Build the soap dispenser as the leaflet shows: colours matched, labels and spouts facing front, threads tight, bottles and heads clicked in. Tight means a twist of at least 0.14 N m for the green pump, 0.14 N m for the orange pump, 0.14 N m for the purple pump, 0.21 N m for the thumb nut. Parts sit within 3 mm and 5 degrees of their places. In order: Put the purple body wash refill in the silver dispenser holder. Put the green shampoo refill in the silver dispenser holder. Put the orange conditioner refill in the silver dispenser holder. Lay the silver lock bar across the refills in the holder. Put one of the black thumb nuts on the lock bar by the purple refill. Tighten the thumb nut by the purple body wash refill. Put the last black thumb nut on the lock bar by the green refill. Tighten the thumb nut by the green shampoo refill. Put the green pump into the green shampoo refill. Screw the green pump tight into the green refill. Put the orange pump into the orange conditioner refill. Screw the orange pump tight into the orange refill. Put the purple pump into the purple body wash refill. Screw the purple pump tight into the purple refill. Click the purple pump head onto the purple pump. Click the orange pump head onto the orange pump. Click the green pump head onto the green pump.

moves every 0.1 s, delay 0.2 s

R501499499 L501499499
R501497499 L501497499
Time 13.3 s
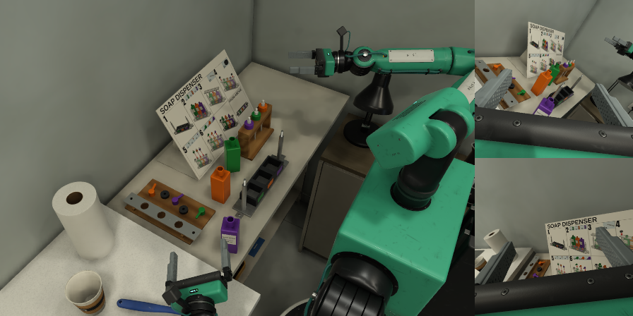C548 R536684517400508506508522597110e683673503 L476705366492508599594466510110e522778283

R501491499e499492501 L501492499e500493500
R500484498e499485501 L500485499e502485501
R501477498e499478501 L501478498e501478500
R501473498e499474500 L501473498e495475499
R501473499e499474500 L501472499e494476499
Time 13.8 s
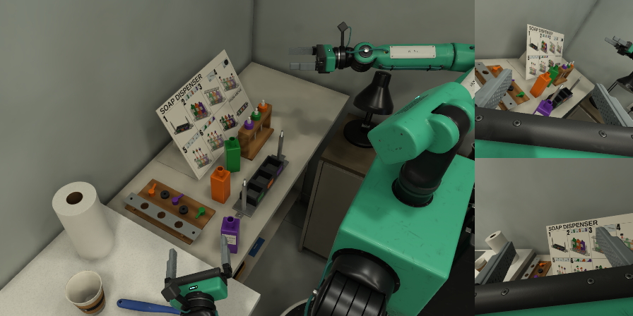C548 R536678517400507506508522597110e683667503 L476699366492508599594466510110e522772283

R500474499e499476500 L500474499e496476500
R500477499e499478501 L500478499e500478500
R501478499e500479501 L501479499e502479500
R501478499e500479500 L501479499e501479500
R501477498e500479500 L501478498e500479500
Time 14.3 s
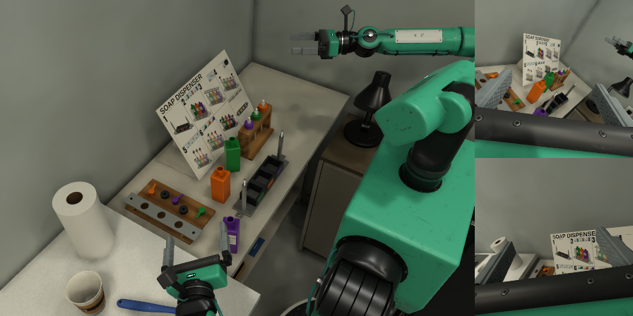C548 R536665517400508506508522597110e683655502 L476686366492508599594466510110e520760283

R501478498e500479500 L501478498e500479500
R501478498e500479500 L501478499e500479500
R501481499e500482501 L501481499e504480501
R501488499e499488502 L500488499e508486502
hold
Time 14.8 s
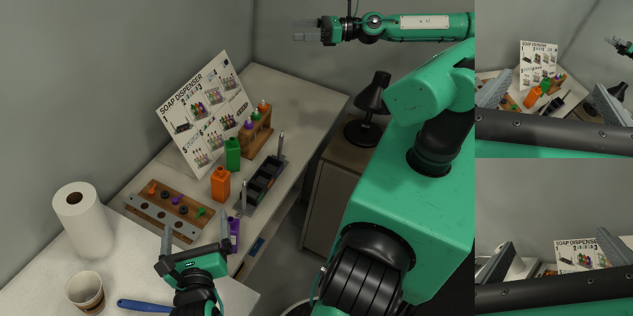C548 R536654517400508506508522597110e683644502 L476675366492508599594466510110e521749283

hold
hold
hold
L501499498
B498498498
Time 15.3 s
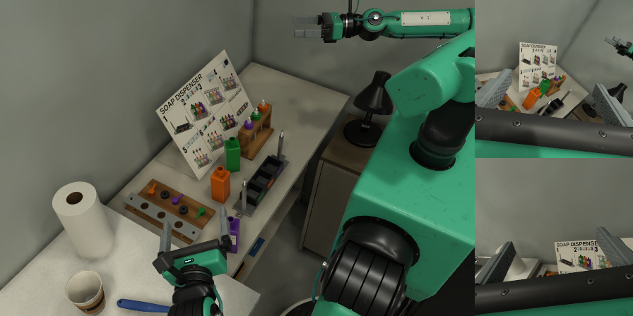C548 R536653517400508506508522597110e683643503 L476674366492508599594466510110e522747283

B492491490
B482480477
B471469465
B463462458
B460459454
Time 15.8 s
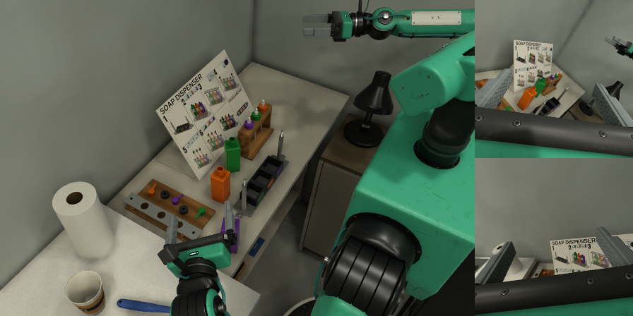C548 R552653522401508512514522597110e701643500 L483675375498507600594466504110e527747290

B462461455
B468467461
B477476472
B488487485
R494499498
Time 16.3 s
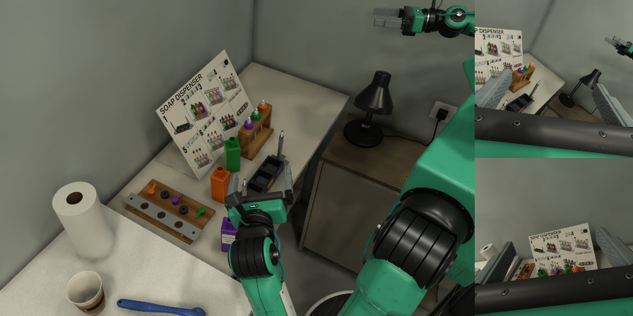C548 R603653534404507526527522594110e742642490 L513674398512508599594467491110e541747307

hold
hold
hold
hold
hold
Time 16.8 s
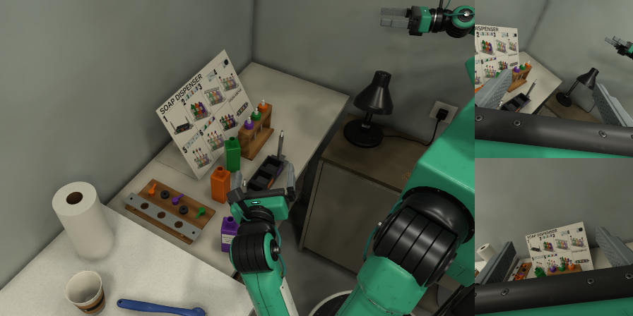C548 R603653534404508527528522593110e745642489 L512675399513508599593466490110e542747308

hold
hold
hold
hold
hold
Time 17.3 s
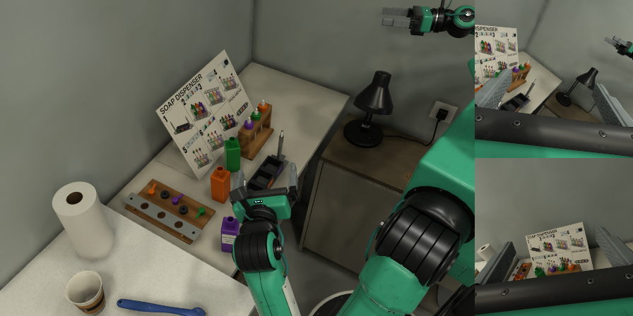C548 R603653534404508527528522593110e745642489 L513674399513508599594466490110e542747308

L502499500
L502498503500501501500
L503497506500503502500
L505495510500505502500
L508494514500506503500
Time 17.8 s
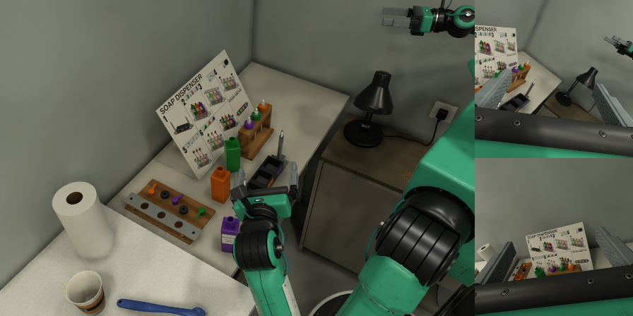C548 R604653534404508527528522593110e745642489 L514674400515508599594467489110e540747309

L510493516500506504500e478491504
L511493519499507504500e475488504
L513494521498508504500e471485506
L515494522498509506500e469483508
L517496524497510507500e467480508
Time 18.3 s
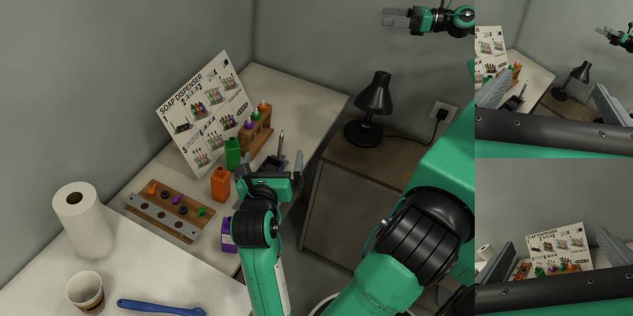C548 R604653534404508527528522593110e745642489 L519671410526511596594473478110e528742312

L518498524496510507500e466477508
L519501524495509507500e465474507
L519504523494509508500e464470505
L517507521493509508500e465466504
L515511520493508509500e467464502
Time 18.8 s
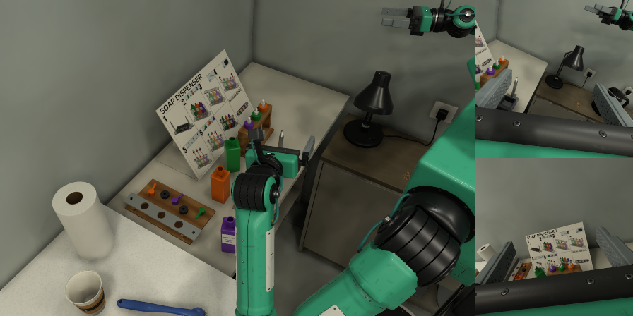C548 R604653534404508527528522593110e745642489 L528671424540523589591483463110e510729315

L512516518492506509500e470462500
L508519514491505509500e472459498
L503523511490504509500e475458495
L498526508489502509500e477455493
L492528504489500509500e481456491
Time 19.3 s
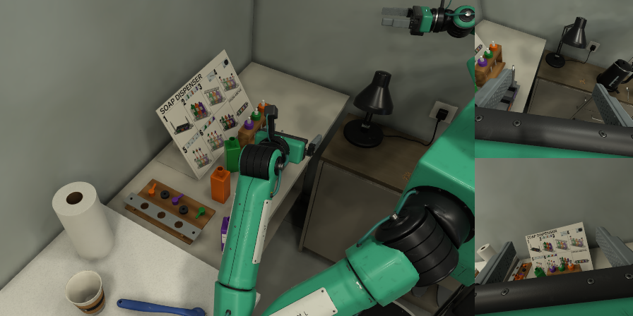C548 R604653534404508527528522593110e745642489 L533679434545542579589490455110e495709315

L486529500489499509500e485457488
L481530496490498508500e490459485
L477529492490496507500e493460483
L474529488490495507500e496463482
L472527485491494506500e499466481
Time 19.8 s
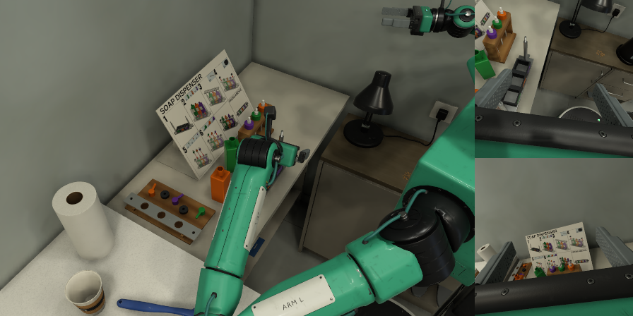C548 R604653534404508527528522593110e745642489 L525695434535563570591495459110e488687308

L470526483492493505500e502470481
L469524481492493504500e504475481
L469522478493493504500e506477481
L471520477494493504500e507479481
L473518477495493503500e508484483
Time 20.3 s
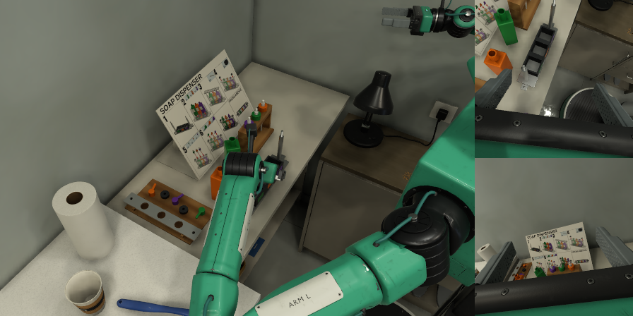C548 R604653534404508527528522593110e745642489 L510709425521575563595498470110e489672298

L475515479495493502500e507487484
L478514480496493502500e507489485
L481512481497494501500e507491487
L485509483497495501500e506492489
L488508485498496501500e505494493
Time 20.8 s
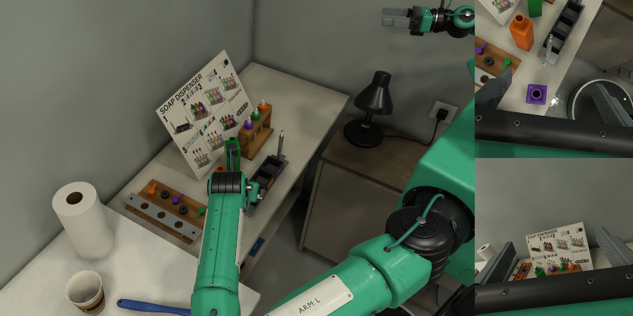C548 R604653534404508527528522593110e745642489 L497717415511580559598500482110e493665289

L491506488499497501500
L494504492499498500500
L497502495
hold
hold
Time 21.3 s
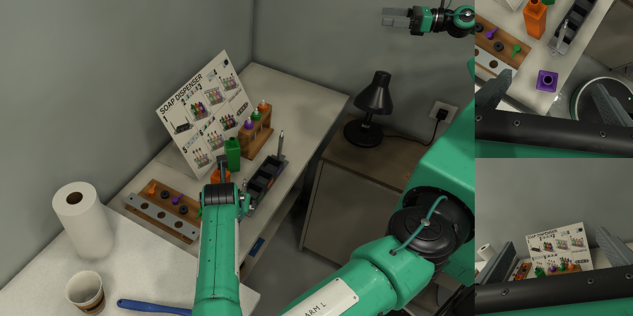C548 R604653534404508527528522593110e745642489 L492720409508582557599500486110e496663286

hold
hold
hold
L502498499
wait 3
L500513499500500500479
L498529499500499500472
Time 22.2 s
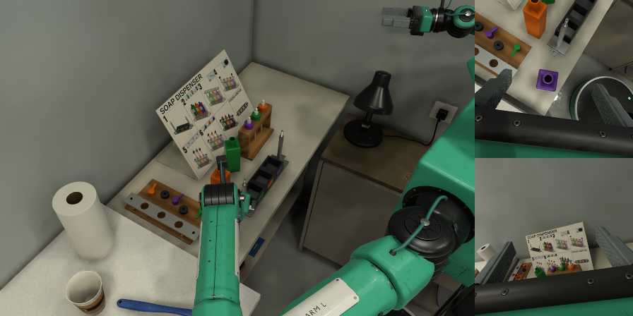C548 R604653534404508527528522593110e745642489 L493720409508582557599500486110e496663286

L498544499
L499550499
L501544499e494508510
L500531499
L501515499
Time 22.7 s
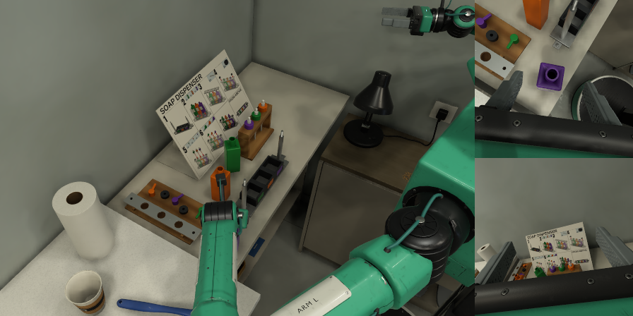C548 R603653534404508527528522593110e745642489 L492741409508582557599500487082e494668289

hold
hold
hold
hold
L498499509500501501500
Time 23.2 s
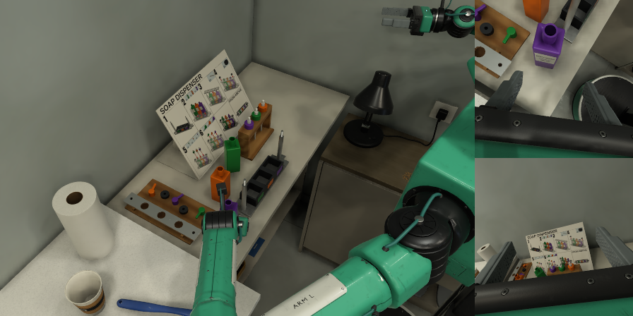C548 R604653534404508527528522593110e745642489 L492745409507582557599500487082e493668290

L497499519500502501500
L497499527500503500500
L496499530500504500500
L497499526
L498499518500502501500
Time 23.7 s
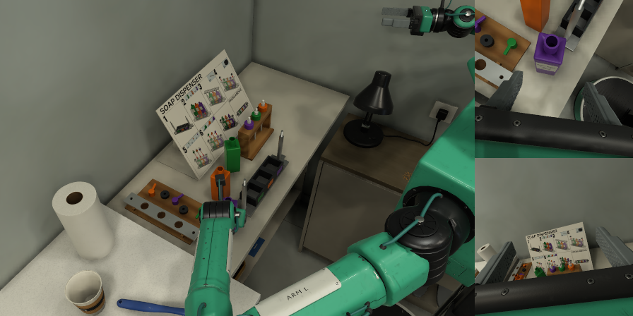C548 R603653534404508527528522593110e745642489 L490745419510582556599500483082e488670300

L499498508
L500498502
L500499499501500500500
hold
hold
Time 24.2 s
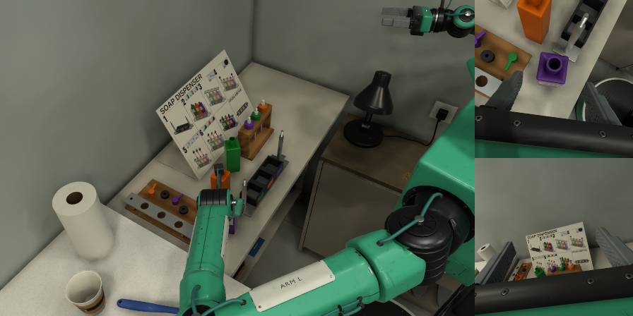C548 R604653534404508527528522593110e745642489 L490745425510582556598501481082e486671304

hold
hold
L502510506
L502521514e493508521
L503529519e491510529
L502529518e493512527
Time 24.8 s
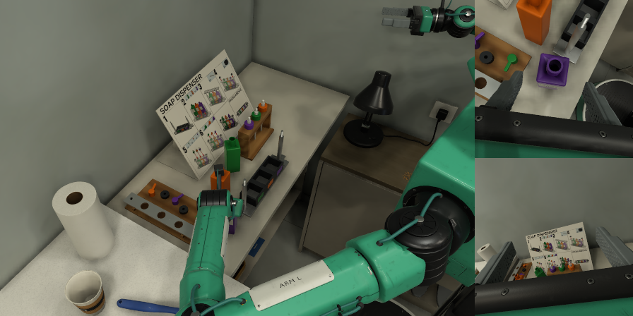C548 R604653534404508527528522593110e745642489 L490749427510582557598501481082e485673308

L503525513500500500500
L503517508
L502508503500500500500
L501502500
hold
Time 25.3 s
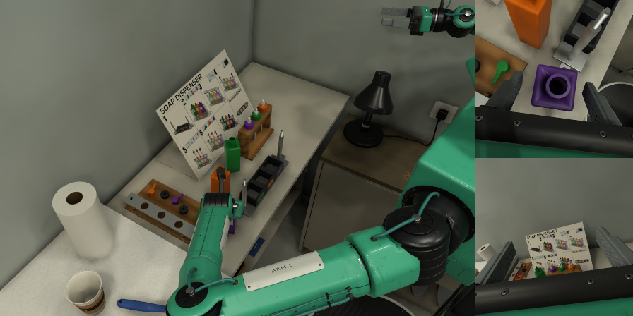C548 R604653534404508527528522593110e745642489 L491760434511582556598500481082e483678317

L500500499500500500460
L500499499500500500460
L500499499500500500460
L501499499500500500460
L501499499500500500490
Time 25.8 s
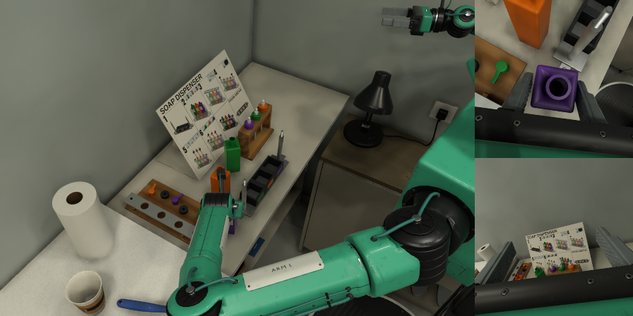C548 R604653534404508527528522593110e745642489 L491761434511582556598500481049e483678317

L501499499500500500490
L500499499500500500490
hold
hold
hold
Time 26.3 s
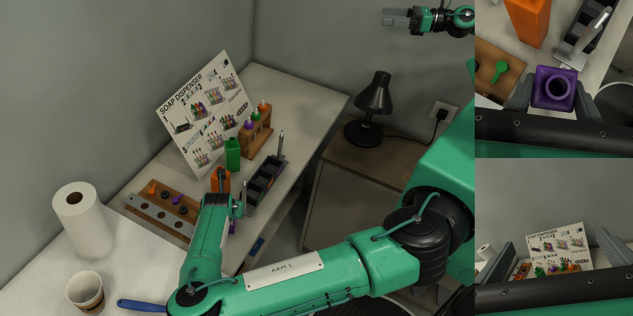C548 R604653534404508527528522593110e745642489 L491761434511582556598500481050e483678317

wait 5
L500484499
L500467499
L500448500
L501438499
L501432500e500474491
L503432502501499500500
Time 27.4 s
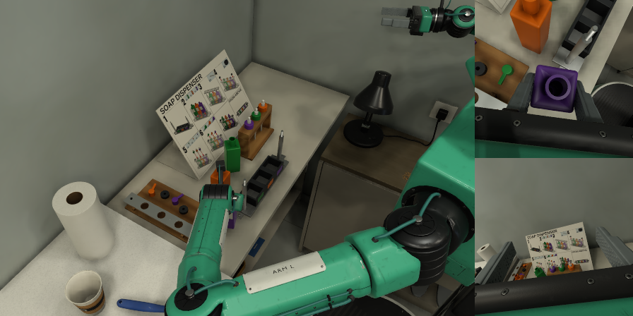C548 R603653534404508527528522593110e745642489 L490746434510582556598500481050e483672313

L508436511501494500500
L514444521500487500500
L522460536500479500500
L529478548500473500500
L533494553501470500500e489496579
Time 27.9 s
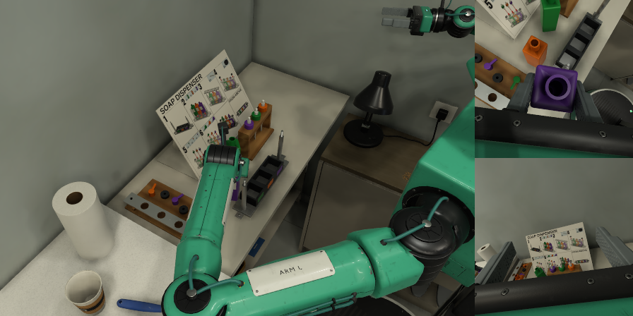C548 R603653534404508527528522593110e745642489 L494715440503582557600500494050e481662319

L533503554501469500500e495500588
L533508552501468500500e505506593
L533509551501468500500e514510596
L533511550501469500500e523510594
L533516549501470500500e532513590
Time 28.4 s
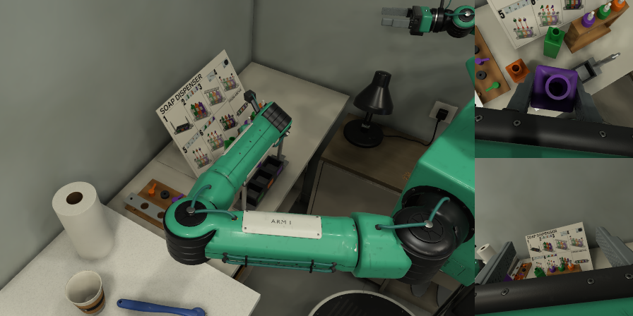C548 R604653534404508527528522593110e745642489 L510714468472582550588501547050e480662364

L530528543500472500500e537521579
L525539536500476500500e538527564
L517551524500484500500
L510554512501491500500
L504547503
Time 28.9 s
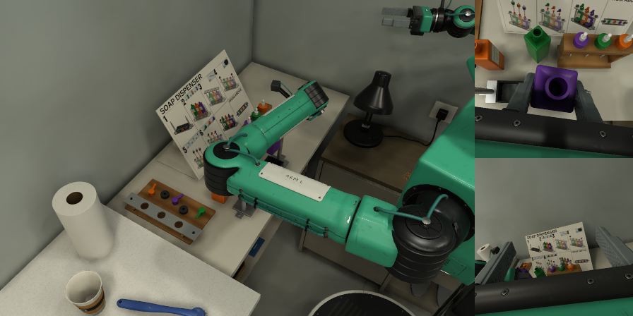C548 R604653534404508527528522593110e745642489 L525728491452582531556501583050e497673400

L501534499500499500500
L500518498
hold
hold
hold
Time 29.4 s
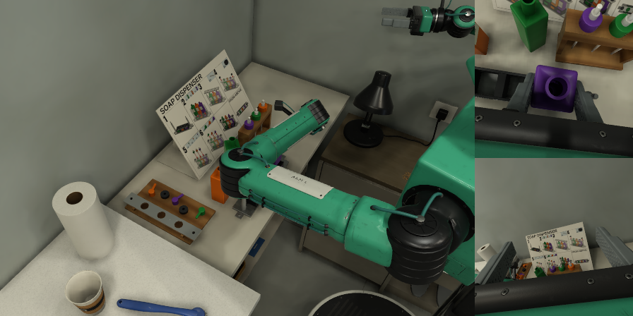C548 R604653534404508527528522593110e745642489 L526746493450581529551501586050e501683403

hold
L500501498
L500503498
L500504498
L500504498
